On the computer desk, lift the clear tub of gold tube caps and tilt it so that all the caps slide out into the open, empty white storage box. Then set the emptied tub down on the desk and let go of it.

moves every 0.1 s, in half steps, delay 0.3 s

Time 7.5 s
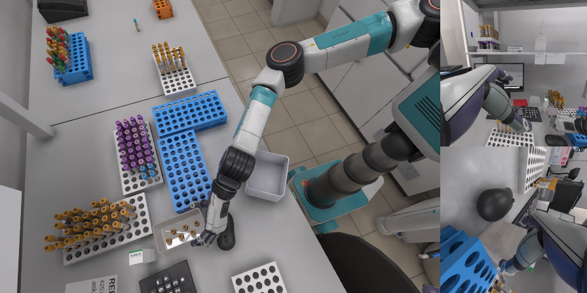C564 R483656264422560485532518407073t515505622i521595622m504591623r488590620l472589604e547609365 L561575225429563530564541565093t515510622i521397619m504395623r487394619l472399598e639632213

R500476500499498502500e493484505
R501454498e491474508
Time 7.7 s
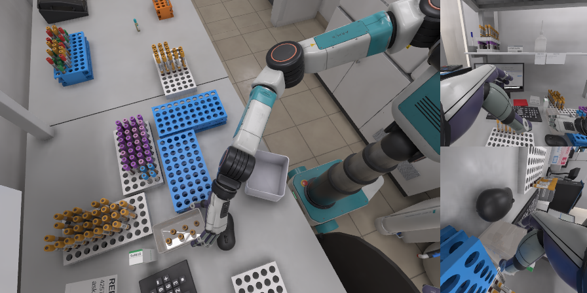C564 R483656264422561485532518407072t515505622i521594622m504590623r488590620l472590604e547609365 L561575225429563530564541565093t515510622i521397619m504395623r487394619l472399598e639632213

R504434498498500499500e489468509
R511410502498502496500i499487502r500496500
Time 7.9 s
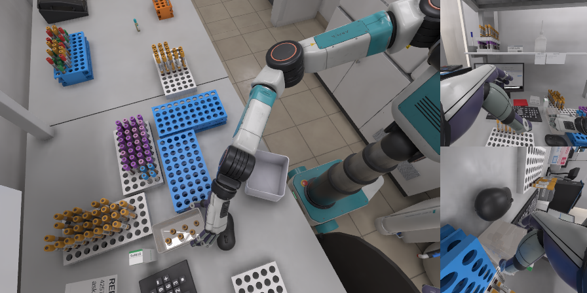C564 R483655264422560485532518407072t515505622i521593622m504590623r488589620l472589604e547609365 L561575225429563530564541565093t515510622i521397619m504395623r487394619l472399598e639632213

R518396507501504490500
R531396513502508476500t500531495
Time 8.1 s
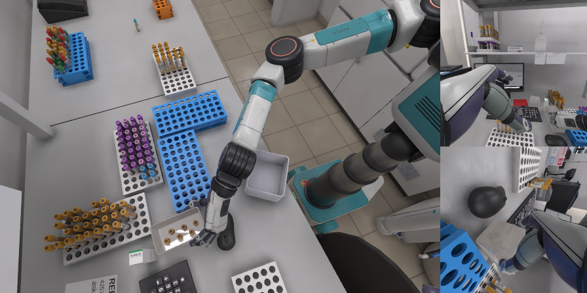C564 R483649264422560484532517407071t516505623i521592622m504590623r488589619l472588604e546606366 L561575225429563530564541565093t515510622i521397619m504395623r487394619l472399598e639632213

R542406518504514461500
R554418523506518453500
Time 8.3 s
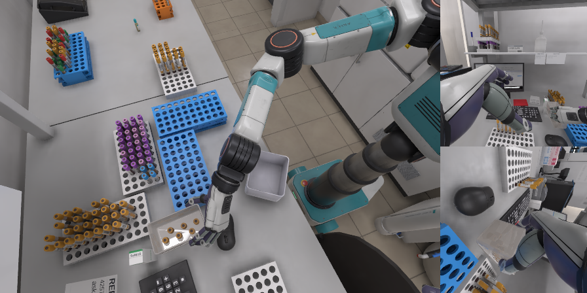C564 R485638264423562484532516407072t516504623i521593622m504589623r488588619l472588604e544602367 L561575225429563530564541565093t515510622i521397619m504395623r487394619l472399598e639632213

R565428529508518451500
R578440538506518453500e496460517
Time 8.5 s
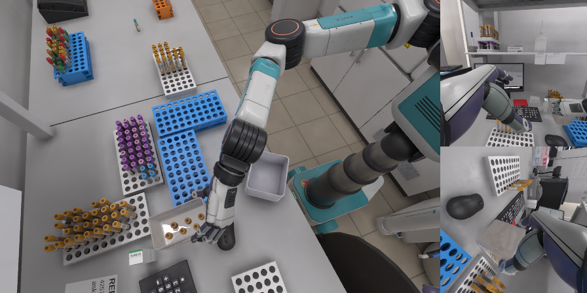C564 R489627266430570488530514405072t516504622i521592622m504589623r488588619l472588604e543596369 L561575225428563530564541565093t515510622i521397619m504395623r487394619l472399598e639632213

R590452543505518451500e498468530
R597462547505516451500
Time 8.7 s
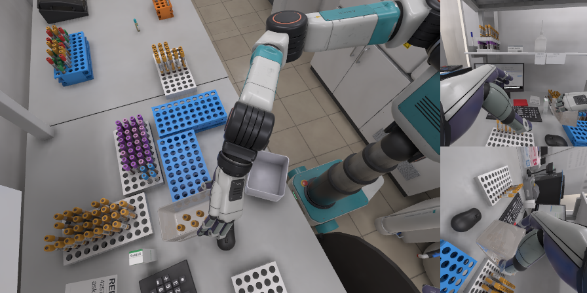C564 R496619269444582494525511404072t515504622i521592622m504589623r488588619l472588605e542590369 L561575225429563530564541565093t515510622i521397619m504395623r487394619l472399598e639632213

R600472549505516454500
R600484549505516457500
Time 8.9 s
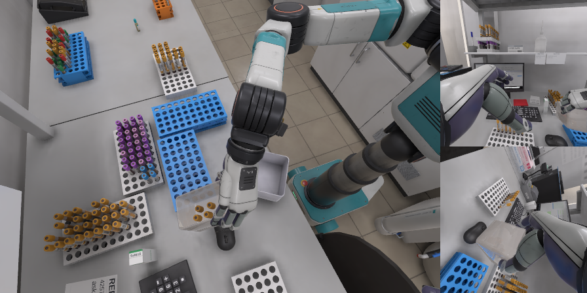C564 R506613273459591499521509403072t515504622i521592622m504589623r488588619l472588605e541585371 L560575225429563530564541565093t515510622i521397619m504395623r487394619l472399598e639632213

R601494548505516457500
R604502547505514457500e506508548
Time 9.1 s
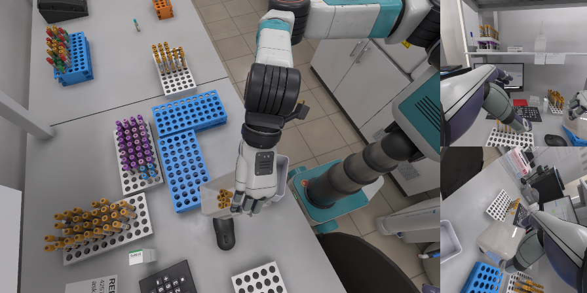C564 R517609279475597503516507402072t515504622i521592622m504589623r488588619l472588605e542583375 L561575225429563530564541565093t515510622i521397619m504395623r487394619l472399598e639632213

R603508549505514457500
R593514546506514460500
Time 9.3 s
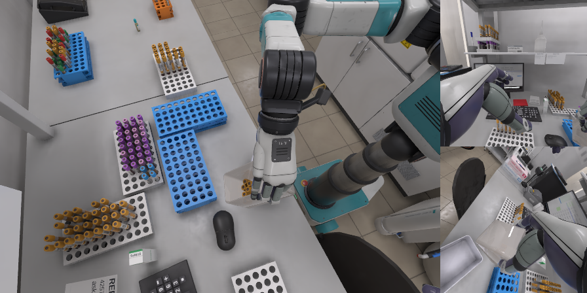C564 R529608284491599505511506401072t515504622i521592622m504589623r488588619l472588605e542584380 L561575225429563530564541565093t515510622i521397619m504395623r487394619l472399598e639632213

R578518538505512467500
R556516527502510476500t499532495i500488501m501490499r500496500
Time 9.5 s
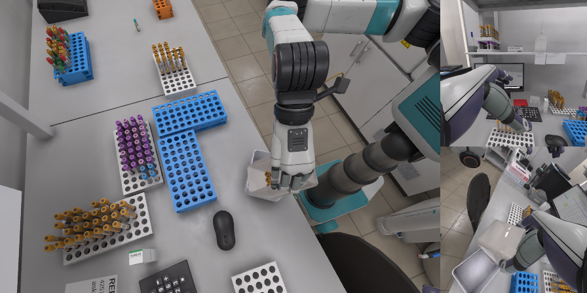C564 R541609290507599507507507400072t515504622i521592622m503589623r487588619l472588605e543585385 L561575225428563530564541565093t515510622i521397619m504395623r487394619l472399598e639632213

R534512516502506483500
R515506507
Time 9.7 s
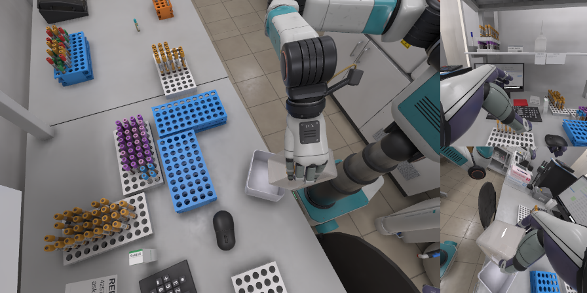C564 R551610295521597508503508400072t515504622i521592622m503589623r487588619l472588605e544587391 L561575225429563530564541565093t515510622i521397619m504395623r487394619l472399598e639632213

R504502501501500496500
hold
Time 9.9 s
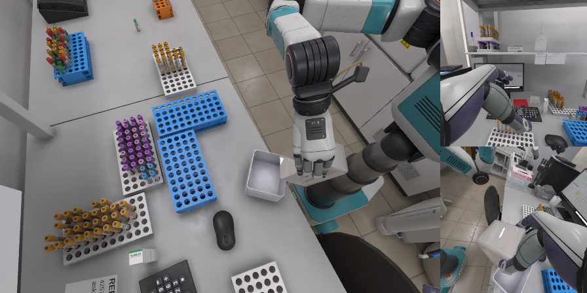C564 R557612297529595508500508400072t515504622i521592622m504589623r487588619l472588605e545589395 L561575225429563530564541565093t515510622i521397619m504395623r487394619l472399598e639632213

hold
R493500502500500494500
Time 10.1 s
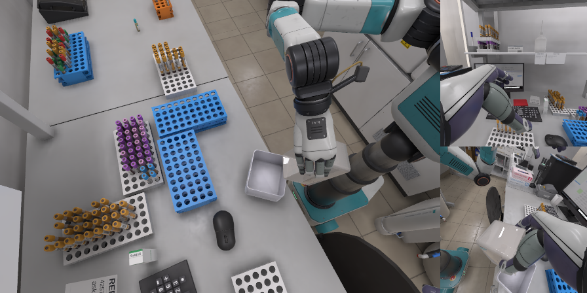C564 R558612298531595508500509400072t514504622i521592622m504589623r487588619l472588605e546590396 L561575225429563530564541565093t515510622i521397619m504395623r487394619l472399598e639632213

R483504504498500487500
R469508505497500476500
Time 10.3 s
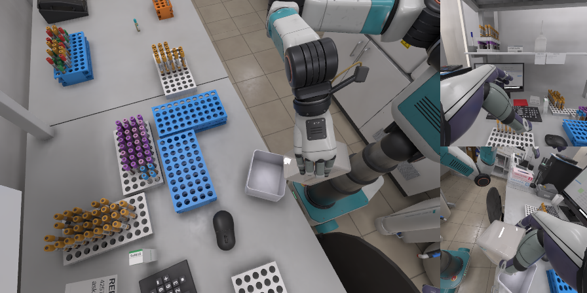C564 R558612297532595508500509400072t514504622i521592622m504589623r487588619l472588605e546590395 L561575225429563530564541565093t515510622i521397619m504395623r487394619l472399598e639632213

R457512508496502468500
R451520508494502464500
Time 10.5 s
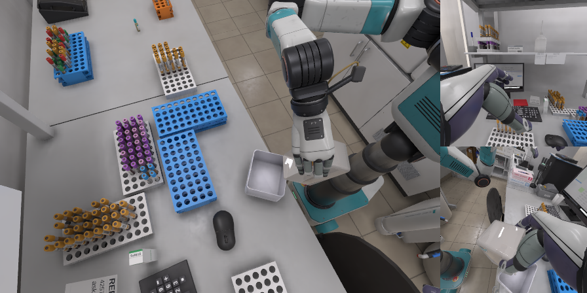C564 R557612298535594508500508400072t514504622i521592622m504589623r487588619l472588605e546591395 L561575225428563530564541565093t515510622i521397619m504395623r487394619l472399598e639632213

R451526508494500461500t501532495
R457524508494500464500
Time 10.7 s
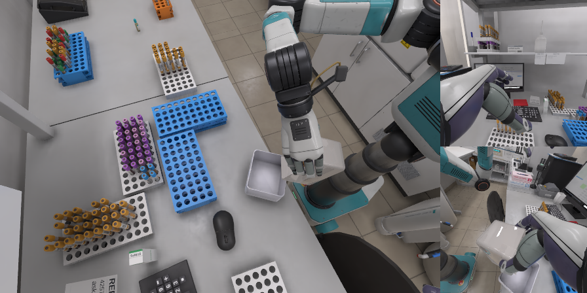C564 R554613298544589507501507400072t514504622i521592622m504589623r487588619l472588605e546593396 L561575225428563530564541565093t515510622i521397619m504395623r487394619l472399598e639632213

R464522506495500469500
R469522505496500470500
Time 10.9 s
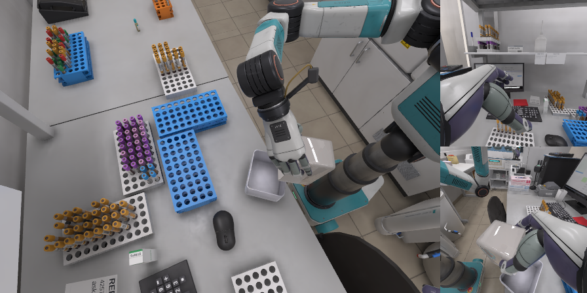C564 R548616299557582504501505400072t514504622i521592622m504589623r487588619l472588605e547597395 L561575225429563530564541565093t515510622i521397619m504395623r487394619l472399598e639632213

R470522504496500470500e501518477
R469520505496500470500
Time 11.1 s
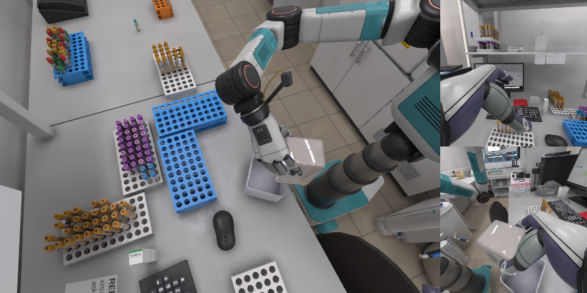C564 R544618300568573503502502400072t514504622i521592622m504589623r487588619l472588605e547601393 L561575225429563530564541565093t515510622i521397619m504395623r487394619l472399598e639632213

R471518506495500472500
R472516505495500472500
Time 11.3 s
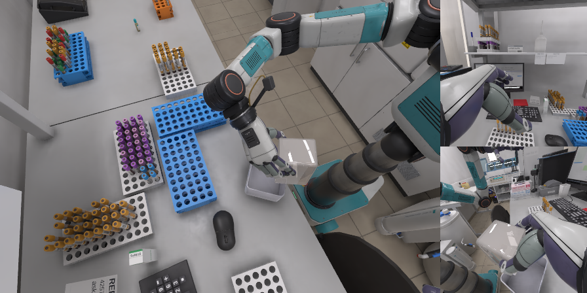C564 R541621300576565501502500400072t514504622i521592622m504589623r487588619l472588605e547604391 L561575225429563530564541565093t515510622i521397619m504395623r487394619l472399598e639632213

R472512505496500470500t502532495
R473512503496500470500
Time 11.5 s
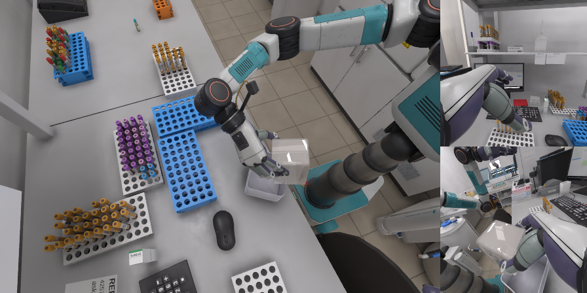C564 R537622301583556500502498400072t514504622i521592622m504589623r487588619l472588605e547606388 L561575225429563530564541565093t515510622i521397619m504395623r487394619l472399598e639632213

R476512503495500475500
R485508503497500482500
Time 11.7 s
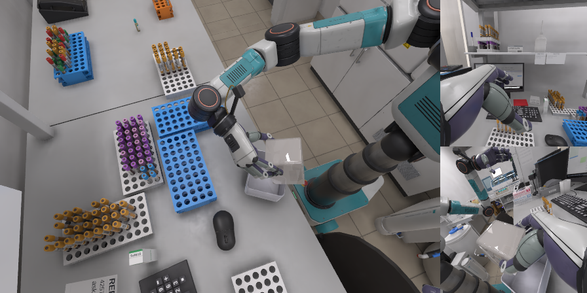C564 R534624301589546499501496400072t514504622i521592622m504589623r487588619l472588605e547608384 L561575225429563530564541565093t515510622i521397619m504395623r487394619l472399598e639632213

R490504502499500489500
R496502502500500494500
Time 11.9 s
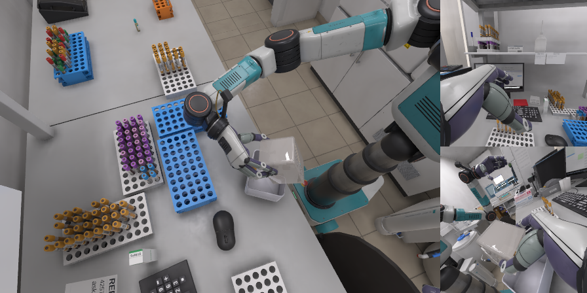C564 R531625302593536498501494400072t514504622i521592622m504589623r487588619l472588605e547610380 L561575225429563530564541565093t515510622i521397619m504395623r487394619l472399598e639632213

hold
hold
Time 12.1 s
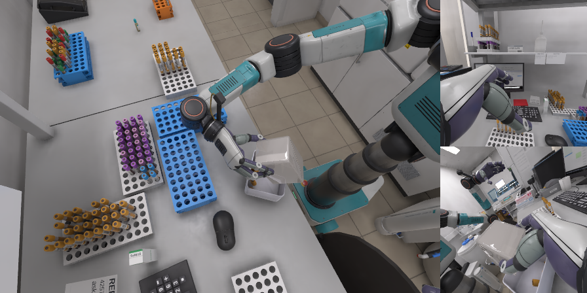C564 R530625302595530498500493400072t515504622i521592622m504589623r487588619l472588605e547611376 L561575225429563530564541565093t515510622i521397619m504395623r487394619l472399598e639632213

hold
hold
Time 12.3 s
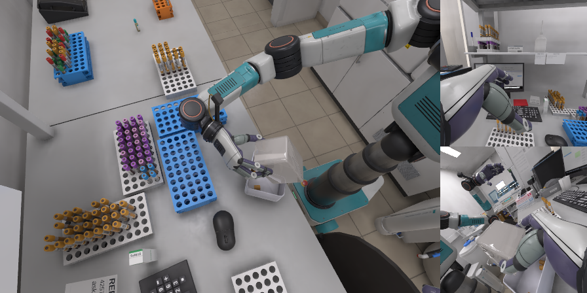C564 R529626302596529498500493400072t515504622i521592622m504589623r487588619l472588605e548611375 L561575225429563530564541565093t515510622i521397619m504395623r487394619l472399598e639632213

R503496500
hold
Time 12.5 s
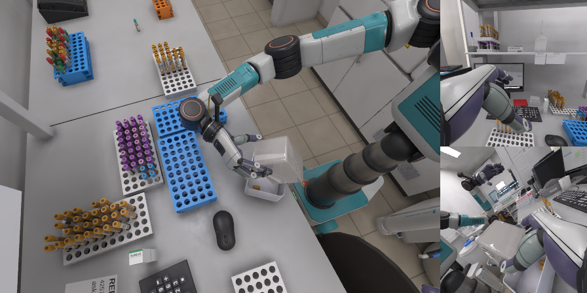C564 R529626302596529498500493400072t515504622i521592622m504589623r487588619l472588605e547611375 L560575225429563530564541565093t515510622i521397619m504395623r487394619l472399598e639632213

R500498500
hold
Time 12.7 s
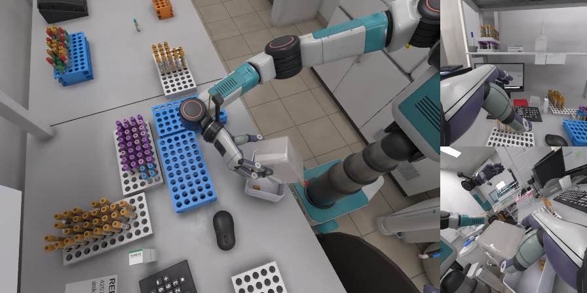C564 R530626302596529498500493400072t515504622i521592622m504589623r487588619l472588605e548611375 L561575225428563530564541565093t515510622i521397619m504395623r487394619l472399598e639632213

hold
hold
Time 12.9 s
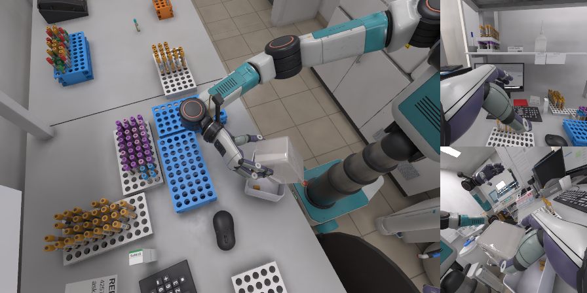C564 R530626302596529498500493400072t515504622i521592622m504589623r487588619l472588605e548611375 L561575225429563530564541565093t515510622i521397619m504395623r487394619l472399598e639632213

R494492495499498510500
R485482484497496521500t502532495i499489501
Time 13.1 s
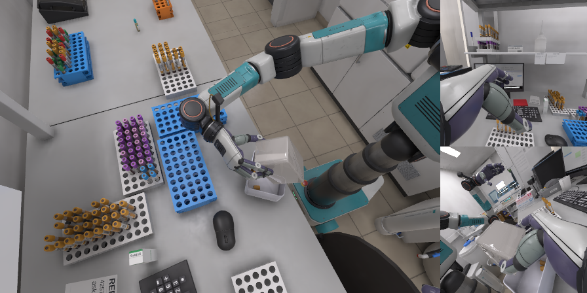C564 R530625302596529498500493400072t515504622i521592622m504589623r487588619l472588605e548611375 L560575225429563530564541565093t515510622i521397619m504395623r487394619l472399598e639632213

R471468470496494539500
R457460458494492553500
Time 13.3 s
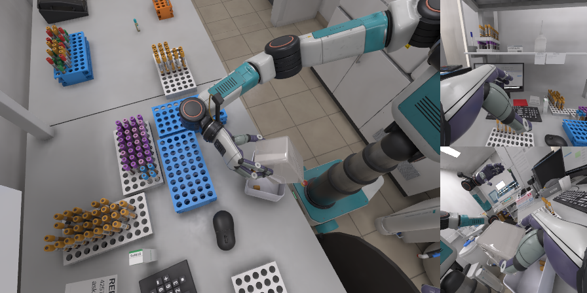C564 R529625302595530498500493400072t515504622i521592622m504589623r487588619l472588605e548611375 L560575225429563530564541565093t515510622i521397619m504395623r487394619l472399598e639632213

R448458450492492562500
R447464449494492566500e489418443
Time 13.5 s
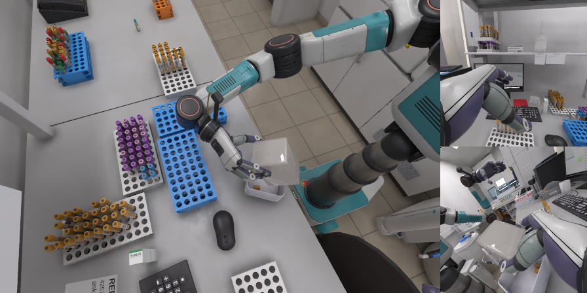C564 R527623300592540499503492400072t515504622i521593622m504589623r487588619l472588605e546608373 L561575225428563530564541565093t515510622i521397619m504395623r487394619l472399598e639632213

R447470449494492566500
R447476449492490567500
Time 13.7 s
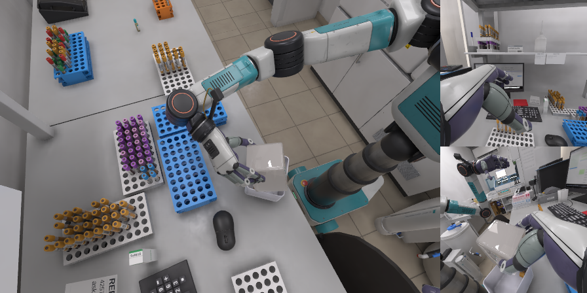C564 R521619295581559501508490401072t515504622i521593622m504589623r487587619l472588605e544601366 L561575225428563530564541565093t515510622i521397619m504395623r487394619l472399598e639632213

R449488448492490567500
R451496450492492567500
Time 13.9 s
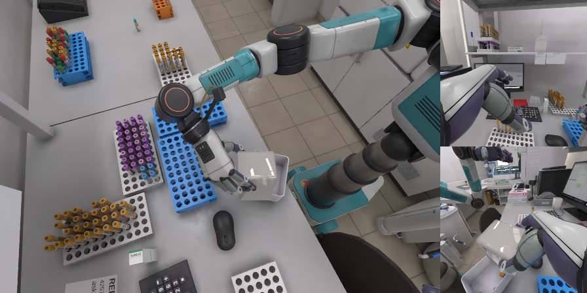C564 R514616289563577502514491401072t515504622i521593622m504589623r487587619l472588605e543592360 L561575225428563530564541565093t515510622i521397619m504395623r487394619l472399598e639632213

R455504454492492567500
R459510459491492566500e495496525
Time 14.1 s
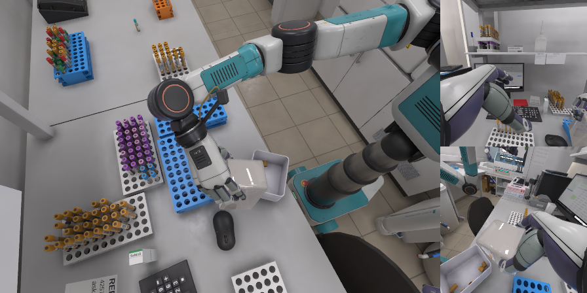C564 R507615283542591501520492402072t515504622i521593622m504589623r487587619l472588605e543585354 L561575225428563530564541565093t515510622i521397619m504395623r487394619l472399598e639632213

R463520463491492566500
R468532467492492567500
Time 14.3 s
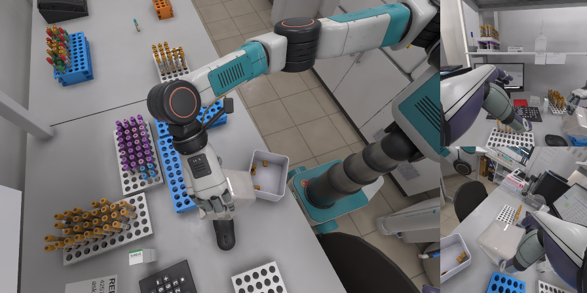C564 R501615277517599500525496403072t515504622i521593622m504589623r487587619l472588605e543582352 L561575225428563530564541565093t515510622i521397619m504395623r487394619l472399598e639632213

R475542471491492566500
R478548473491490566500
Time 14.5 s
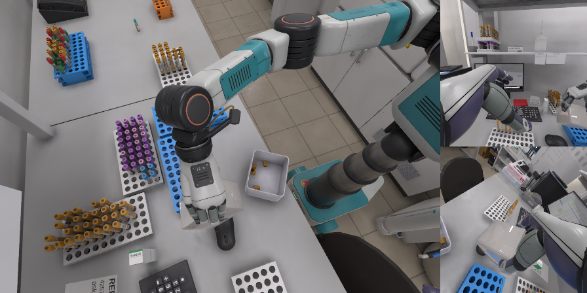C564 R495616273492600497528500404072t515504622i521593622m504589623r487587619l472588605e543581354 L561575225429563530564541565093t515510622i521397619m504395623r487394619l472399598e639632213

R481560479491490566500t500532495
R486570483492490562500e501542533
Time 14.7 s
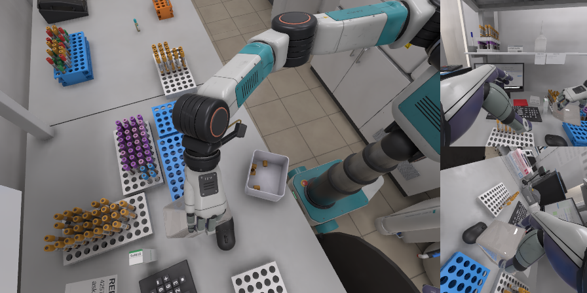C564 R491620269467594494531505405072t515504622i521593622m504589623r487587619l472588605e542583358 L561575225429563530564541565093t515510622i521397619m504395623r487394619l472399598e639632213

R492586485494492547500e506548518
R496596489495496530500e510556503 L503498500
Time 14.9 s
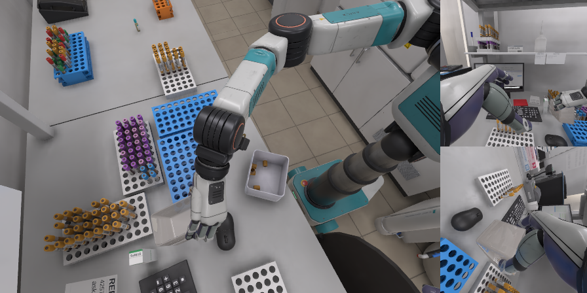C564 R487625266444582490532511406072t515504622i521593622m504589623r487587619l472588605e542587362 L561575225429563530564541565093t515510622i521397619m504395623r487394619l472399598e639632213

R498590493497498513500
R498572496499498504500
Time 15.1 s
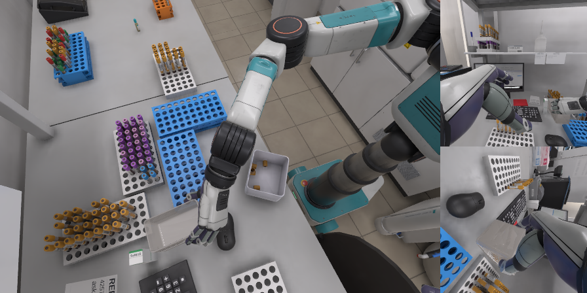C564 R484633264428568486533516407072t515504622i521593622m504589623r487587619l472588605e542592366 L560575225429563530564541565093t515510622i521397619m504395623r487394619l472399598e639632213

R501554498
R503542500
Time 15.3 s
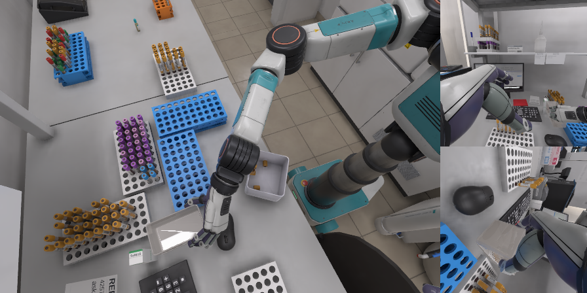C564 R484644263422561485532518407072t515504622i521593622m504589623r487587619l472588605e544598366 L561575225429563530564541565093t515510622i521397619m504395623r487394619l472399598e639632213

R502528501
R502518501
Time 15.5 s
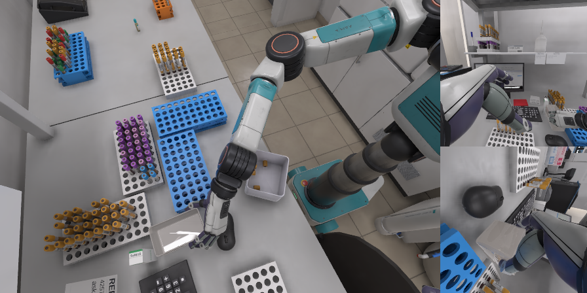C564 R483651263422560484532518407072t515504622i521593622m504589623r487587619l472588605e545602365 L561575225429563530564541565093t515510622i521397619m504395623r487394619l472399598e639632213

R502508504t499532495i500490501r501496500
hold
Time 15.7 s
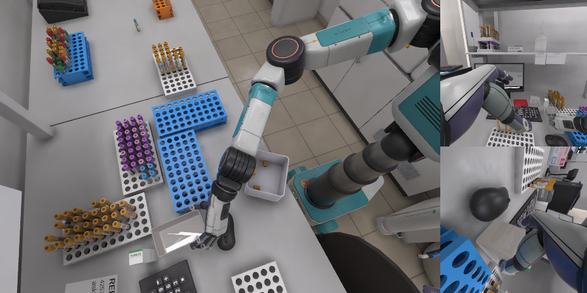C564 R483655262422560484533518407072t515504622i521593622m504589623r487587619l472588605e545604364 L561575225428563530564541565093t515510622i521397619m504395623r487394619l472399598e639632213

hold
R502506501
